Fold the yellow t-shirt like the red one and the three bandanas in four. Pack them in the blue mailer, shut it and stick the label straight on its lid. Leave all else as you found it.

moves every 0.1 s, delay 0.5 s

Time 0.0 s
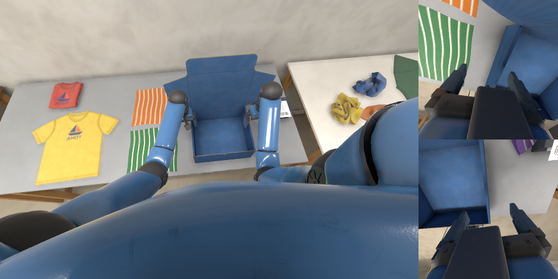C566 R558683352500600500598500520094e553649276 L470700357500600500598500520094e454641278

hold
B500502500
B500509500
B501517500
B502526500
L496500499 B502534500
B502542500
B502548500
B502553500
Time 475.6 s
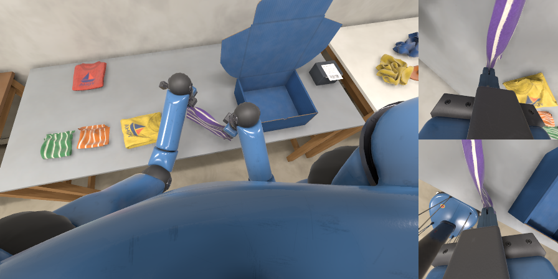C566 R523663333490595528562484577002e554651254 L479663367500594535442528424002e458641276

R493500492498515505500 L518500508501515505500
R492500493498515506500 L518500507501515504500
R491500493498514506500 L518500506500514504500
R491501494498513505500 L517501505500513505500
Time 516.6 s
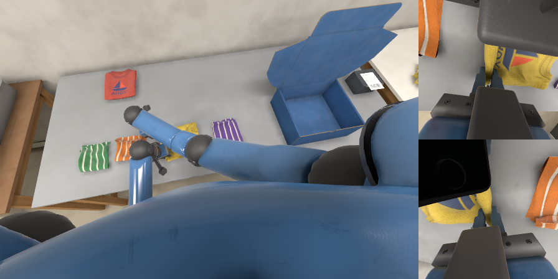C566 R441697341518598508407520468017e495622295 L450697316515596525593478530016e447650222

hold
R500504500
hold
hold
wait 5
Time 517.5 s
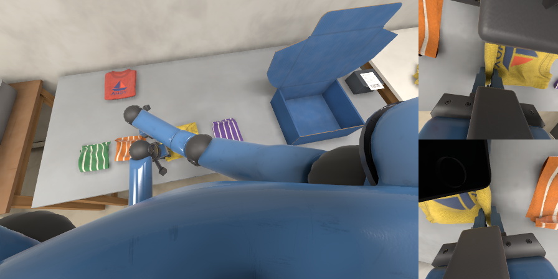C566 R441697341519598507407520468015e495622295 L450697316515596525593478530016e447650222

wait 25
R500503499500500501494 L499504500499500500493
hold
R500504500500500500494
R500503500 L499503500
R500502500499499501496 L499502500499499501496
R500500500 L500500500
R502496500500499501500 L501496500499499501500
R503491501500498502500 L502492500499499501497
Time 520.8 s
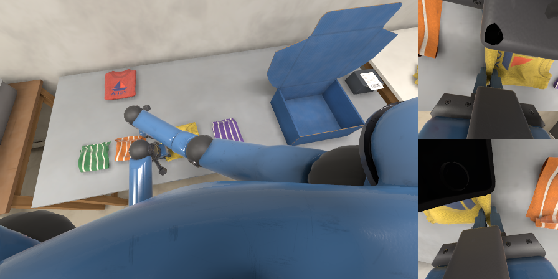C566 R441697341518598508407520468010e496623295 L450697316515596525593477530011e447650223

R505487502500499503497 L504487501499499501500
R506482502501500503500 L506482502500499501497
R507480502502499503500 L507479502
R508479502502499503500 L508478503501500501500
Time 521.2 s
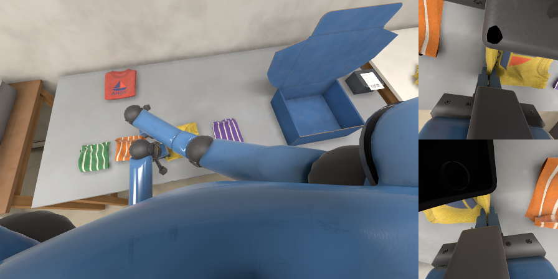C566 R441696341517598507407519467008e497623294 L451696316515596524593478531008e447650222

R509479503502500503500 L509479504
R510479503502500504500 L509479504501500501500
R510479504502501504500 L509479503502501501500
R511480504502501504500 L510480503503502502500
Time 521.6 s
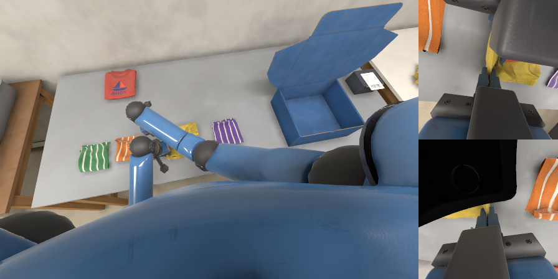C566 R443691341514599508407516466007e501628292 L452691316513596524592479533007e447650224

R512481504502502504500 L510480504503502502500
R512481505502502505500 L510480504503502501500
R512481506502503505500 L510481504503502501500
R512481505502503504500 L510481505504503502500
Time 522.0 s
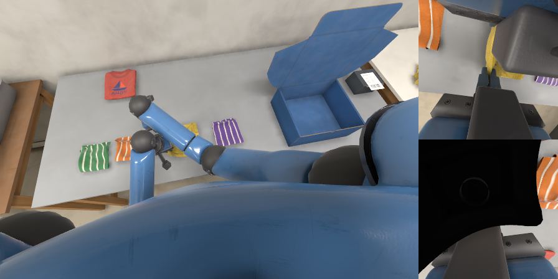C566 R447680342507599512406511466007e507633290 L456680318511596526593481532007e446650227

R513481505502503504500 L510481505504503503500
R513482506503504505500 L509481504504504503500
R514482507503505505500 L509482505504505503500
R515483507503506505500 L509483506504506503500
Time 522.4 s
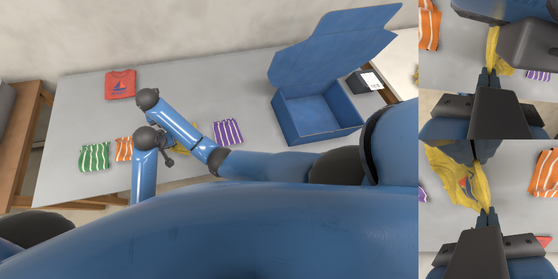C566 R452672345500599515405505469007e512636289 L461672319510595530594481528007e445651230

R515484508504507506500 L508484507505507504500
R516485509504509506500 L507485507505508505500
R515486509503510506500 L506486507504509505500
R515487509503511507500 L505487507504510505500
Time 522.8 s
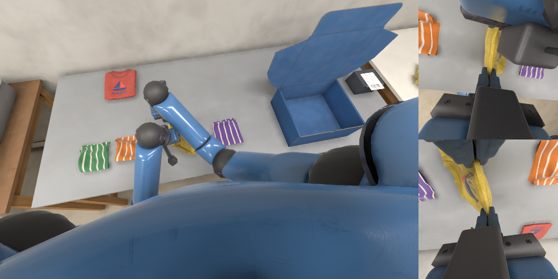C566 R457664347495598519403500474007e516638288 L464664321508594534596484523007e446651234

R514489508503511507500 L504488507505511506500
R514489508503511506500 L503488508505511507500
R513489508503511506500 L502488508504510507500
R512490508503512506500 L501489508504510507500
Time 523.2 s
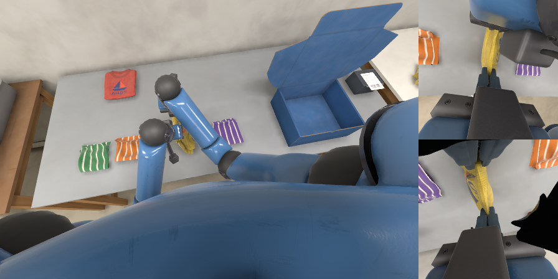C566 R464657350489596525402492484007e521640288 L468657324506591540599488512007e447651239

R511489507503512506500 L500489508504511507500
R511488507503511506500 L499488508504511507500
R510489507503511506500 L499488508505510507500
R509489507503511506500 L498488509505510507500
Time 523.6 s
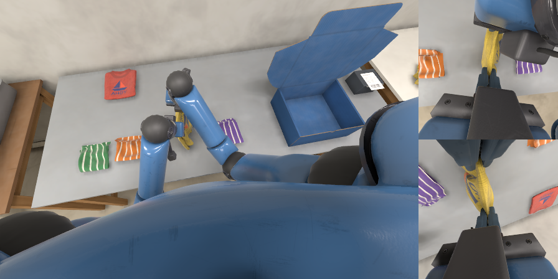C566 R471651354483593532402482502007e525642288 L470651328504589546600499494007e448651243

R508489506503511506500 L498488509504510508500
R508490506503511506500 L497488510504509508500
R507490506502511507500 L497489510504509508500
R507490506502511507500 L497489510504510508500
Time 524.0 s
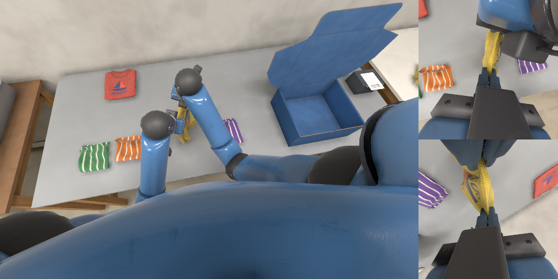C566 R476646357481590539406472518007e528643287 L470646332502586551597510478007e450650247

R507489506503511507500 L497489510504510508500
R506490506503511507500 L496490510504509509500
R506490505502511507500 L496490511504509509500
R506490505502510507500 L496489511504509509500
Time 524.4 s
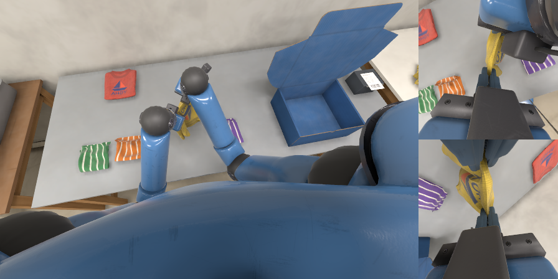C566 R480641360479587546413462532007e529643287 L469641336500583556591523466007e451650250

R506490505503510507500 L496489511504509509500
R505490504503510508500 L497490511504509509500
R505490504502510508500 L497490511504509509500
R505489504502510508500 L497489511504508510500
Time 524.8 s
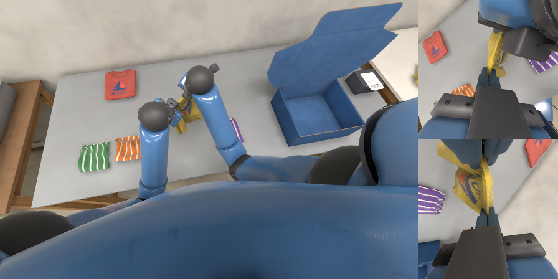C566 R483637363478582552424452544007e530644286 L467637341498580561581536455007e452649254

R504489503503510509500 L497488512504508510500
R503489503503509509500 L497488512504508509500
R503488503503509509500 L497488511504508509500
R503488503503509509500 L497488511504508510500
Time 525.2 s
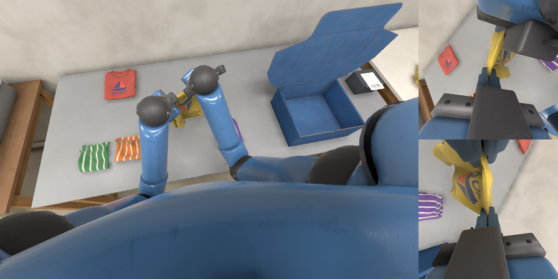C566 R485632364477578558437442552007e531644286 L466633346496576565569549447007e452648257

R503488502503509509500 L497489512504508511500
R503488502503509509500 L497488512504508510500
R502488502503508509500 L497487512504507510500
R502487502503508509500 L498487511505507510500
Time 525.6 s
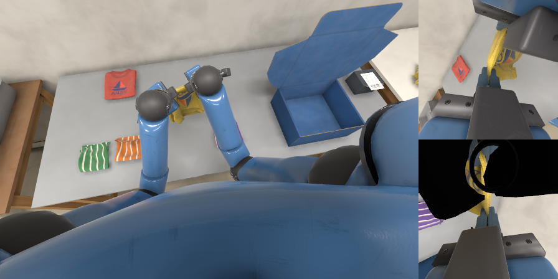C566 R487627366476572565454433558007e532645285 L464628352494571570554561442007e453647261

R502488502503508509500 L499488511504507510500
R501489501503507508500 L498489510504506509500
R500490501503505507500 L498491508503504507500
R500492501502504506500 L499493505502503506500
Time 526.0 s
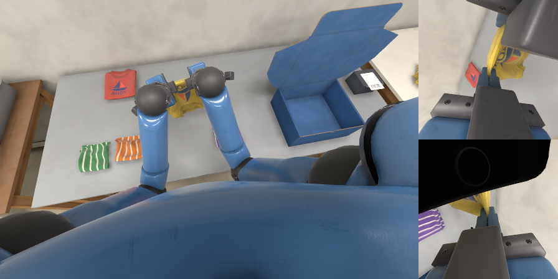C566 R488622367475566571471425560007e533645285 L463622357493566575537572441007e454646264

R501495500501503504500 L499495504502502505500
R501497500501502502500 L500497502502502503500
L500498501
hold
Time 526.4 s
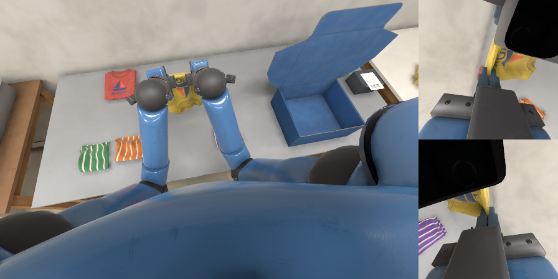C566 R488617368475560576487420559007e533645284 L462618362491560579520579442007e455645267

hold
hold
hold
hold
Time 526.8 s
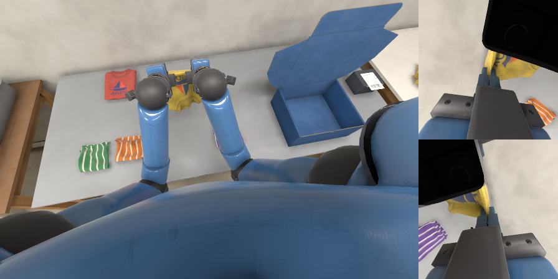C566 R489616368475557578494419558007e533645284 L462616363490558581514582444007e455645268

R500499499
hold
hold
hold
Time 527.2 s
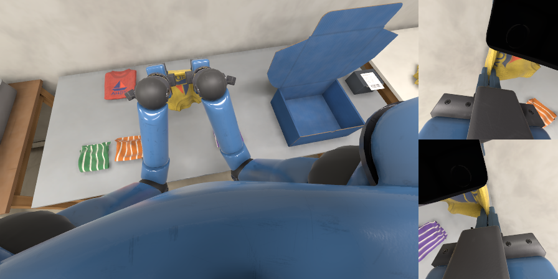C566 R489616368475557578493419558007e533645284 L462616363490557581514582444007e455645268

hold
hold
hold
hold
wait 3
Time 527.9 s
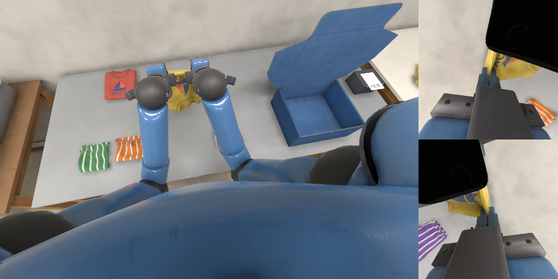C566 R488616368475557578493419558007e532645284 L462616363490557581514582444007e455645268

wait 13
B499496500
B498491500
B497486500
B497481500
B496476500
B495473500
B494469500
B493465500
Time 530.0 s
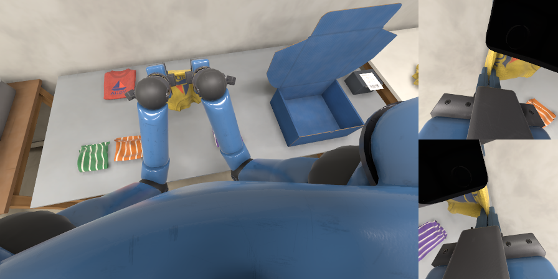C566 R489616368476557578493419558007e534645284 L462616363491558581514582444007e456645268

B492461500
B492458500
B492455500
B491452500
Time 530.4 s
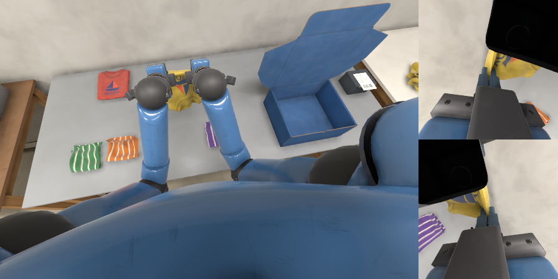C566 R488616368476557578493419558007e533645284 L462616363490558581514582444007e455645268

B490450500
B490448500
B489446500
B489444500
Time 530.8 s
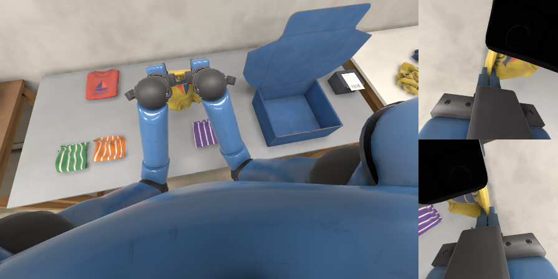C566 R489615368476557578493419558007e533645284 L462616363490557581514582444007e455645268

B489443500
B489442500
B489442500
B489443500
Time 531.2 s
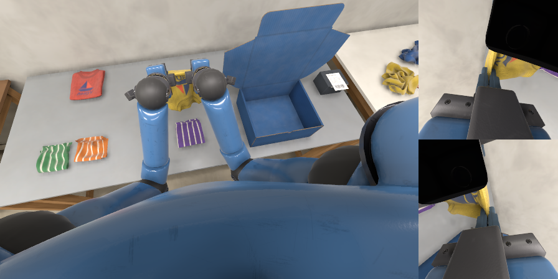C566 R489616368476557578493419558007e533645284 L462616363490558581514582444007e455645268

B489443500
B489444500
B490445500
B490447500
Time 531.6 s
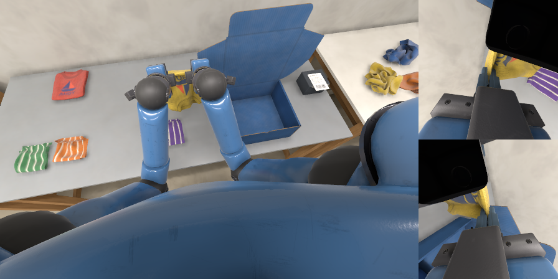C566 R488615368475557578493419558007e532645284 L462616363490557581514582444007e455645268

B490449500
B490451500
B491454500
B492457500
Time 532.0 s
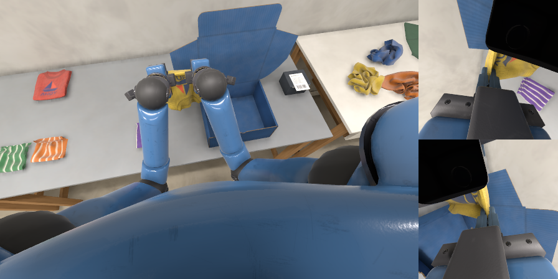C566 R488615368475557578493419558007e532645284 L462616363490557581514582444007e455645268

B493460500
B493464500
B493468500
B494472500
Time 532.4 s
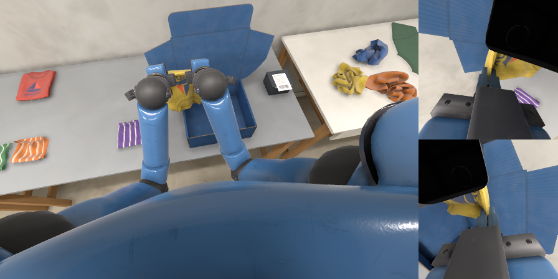C566 R488616368475557578493419558007e532645283 L462616363490558581514582444007e455645268

B495475500
B496480500
B497485500
B498489500
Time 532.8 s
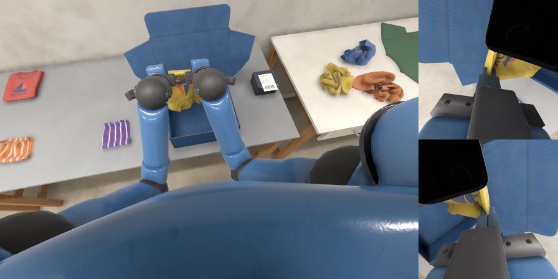C566 R488616368475557578494419558007e532645284 L462616363490557581514582444007e454645268

B499494500
hold
hold
hold
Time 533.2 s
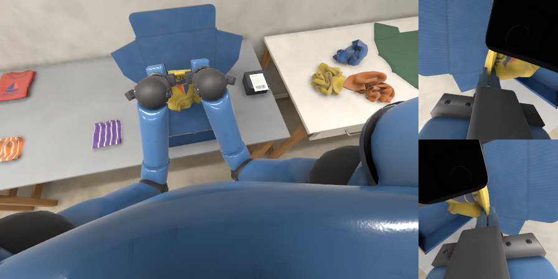C566 R488615368475557578494419558007e532645284 L462615363490557581514582444007e454645268

hold
hold
hold
hold
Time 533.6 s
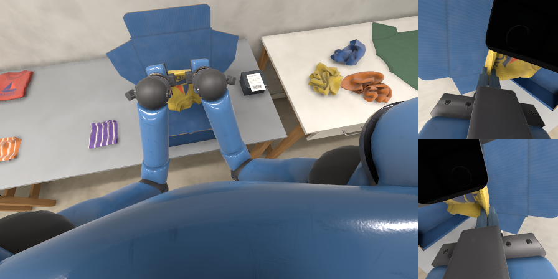C566 R488616368475557578494419558007e532645284 L462616363490557581514582444007e454645268

hold
hold
hold
hold
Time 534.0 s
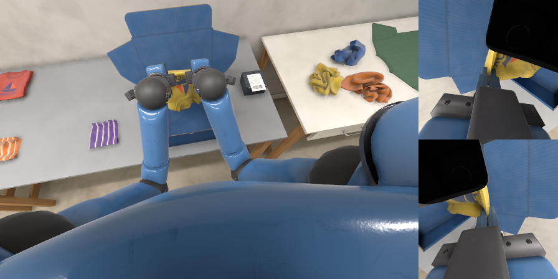C566 R488616368475557578493419558007e533645284 L462616363490557581514582444007e455645268

hold
hold
hold
R500501499 L500501498
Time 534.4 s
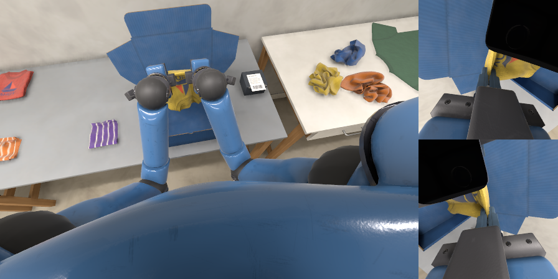C566 R488615368475557578493419558007e533645284 L462616363490557581514582444007e455645268

R500502497499500500500 L501502497499500500500
R501504495498500499500 L502503494498500500500
R502506493497501499500 L502506491497500500500
R503509489495501499500 L502509488495500500500
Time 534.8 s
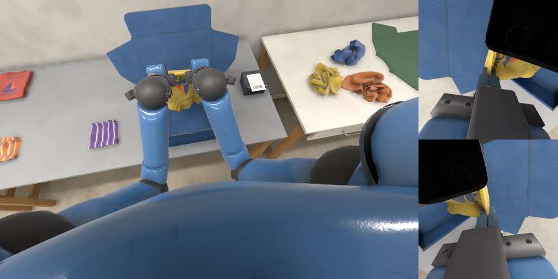C566 R488615368475557578493419558007e532645284 L462616363490557581514582444007e455645268

R503511486494500498500 L503512486493500500500
R503513484493500497500 L503514484492500499500
R503515483492500497500 L503515483492500499500
R503516483491501498500 L504516482491500500500
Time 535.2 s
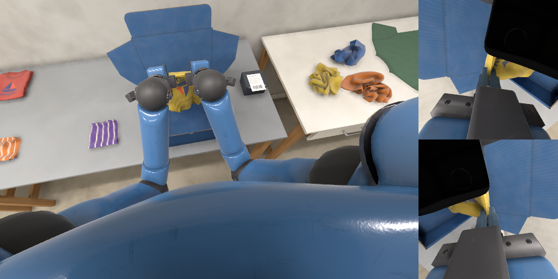C566 R489617367476559577492420559007e533645283 L463617361490559580514580442007e455645268

R504516483492501498500 L504516483491500500500
R504517483492500498500 L503517484492500499500
R503517484492500498500 L503517484492500499500
R503517484492500497500 L503517484492500500500
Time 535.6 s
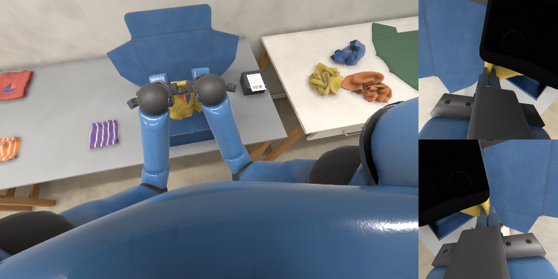C566 R490622361478566572490425566007e533646281 L463622356491566574515575435007e455646265

R503517484492500497500 L503518484492500500500
R503517485493500498500 L503518485492500499500
R503518485493500498500 L503518485492500499500
R503519487493500498500 L503518487493500499500
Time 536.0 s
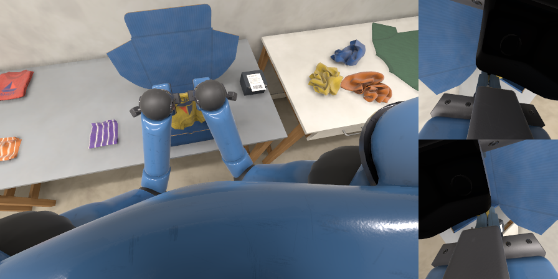C566 R492630353481576562488435575007e535647278 L465630348492576565516565426007e454647262

R502519489493500498500 L502519489493500499500
R501520493494500498500 L501521494494500500500
R500521499496501499500 L500521499496500500500
R500521503497501499500 L499521503497500500500
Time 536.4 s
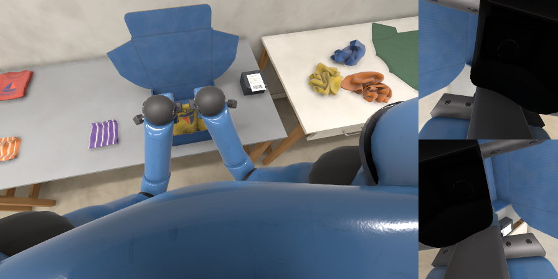C566 R493638346484583554485444582007e537648275 L467638341492583555517556419007e454648258

R499520506 L499520506497500500500
R498516511499500499500 L498516511
R497513515499500499500 L497513515499500500500
R496509518499500500500 L496509518499500500500
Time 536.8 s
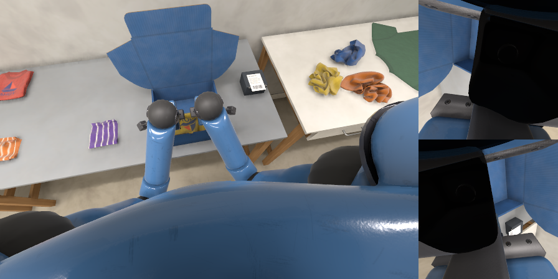C566 R493645343487588546484452586007e540649272 L467645337493587548517549414007e452649254

R496506520499500500500 L496506519
R496505520 L496505520499500500500
R496505520 L496505520
R496506520499500500500 L496506519
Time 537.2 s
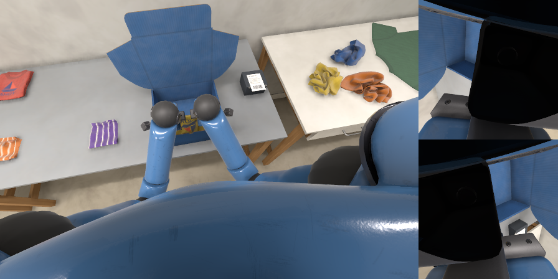C566 R493655346489589544484455588007e541650271 L467655341493589545517545413007e451649253

R497507519 L496507519499500500500
R496508518499500499500 L496508519
R496509518 L496509519499500500500
R496509518499500500500 L496510518499500500500
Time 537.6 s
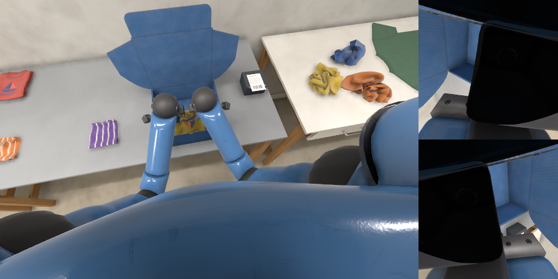C566 R491658355489590543483456588007e539648275 L465658350493590543518544412007e452648258

R497510518 L496510518499500500500
R497510518499500500500 L497510517
R497511517 L497511517499500500500
R496512517499500500500 L496512517
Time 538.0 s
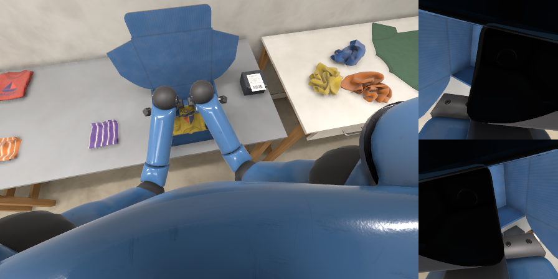C566 R489662364490590541483457589007e536647281 L463661358493590542518543411007e452647264

R496512516 L496512516499500500500
R497512516499500500500 L497513516
R497513515 L497513516499500500500
R497514515 L497514515
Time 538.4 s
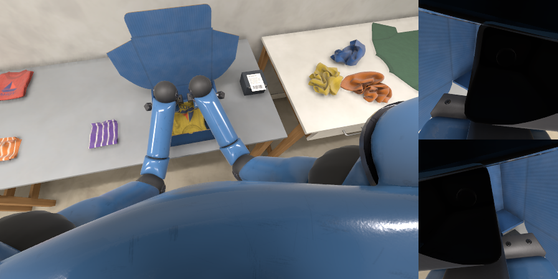C566 R488666372490591540483459589007e534645286 L462666366493591541518542411007e452645269

R497515515499500500500 L497514514
R498515514 L497515513
R498515513 L497515513499500499500
R498517512 L497517513
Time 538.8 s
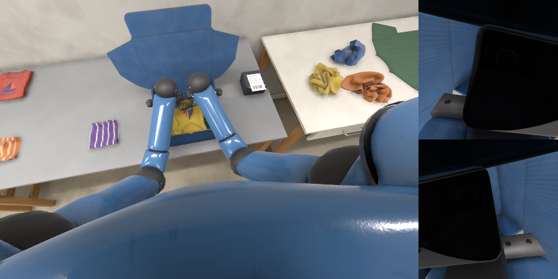C566 R486671378490592539483460590007e532643291 L460671373493591540518541410007e452643274

R497516512499500500500 L497517512
R498516510 L498516510499500500500
R498515509 L498514509
R498512506499500500500 L498512506
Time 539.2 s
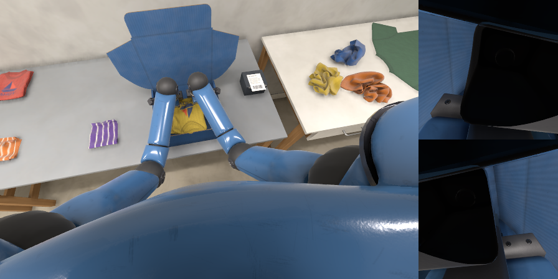C566 R485679386490592538483461590007e530640295 L459679380493592539518540410007e452640279

R499509504 L499510504
R500506502 L500506503499501500500
R500504500 L500504501
R500502500 L500502500500500500500
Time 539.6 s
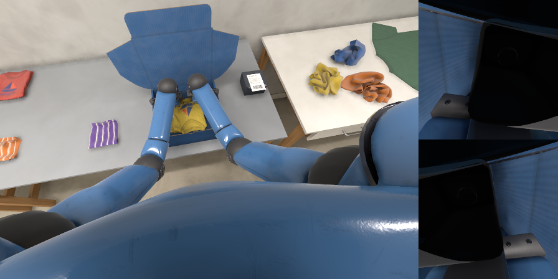C566 R484687391490592537483462591007e529638299 L458686385494592538518538409007e452638283

hold
hold
hold
hold
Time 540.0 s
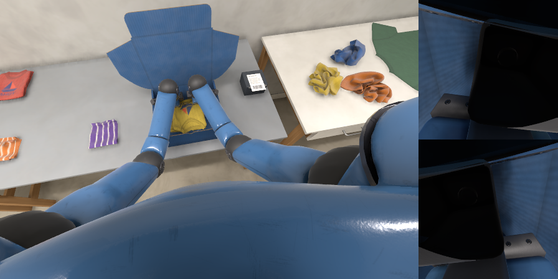C566 R483690392490593536483462591007e528637301 L457690387494593537518537409007e452636286

hold
R500500500500500499528 L500500499500500500534
hold
hold
L500499500
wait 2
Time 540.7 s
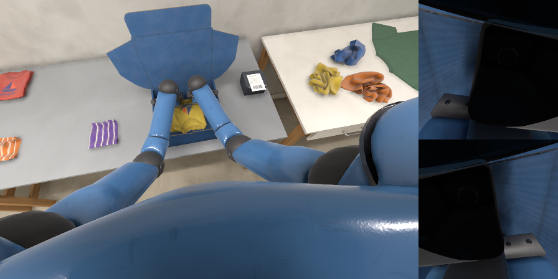C566 R483691392490593536483462591007e528637301 L457691387494593537518538409007e452636286

hold
hold
hold
hold
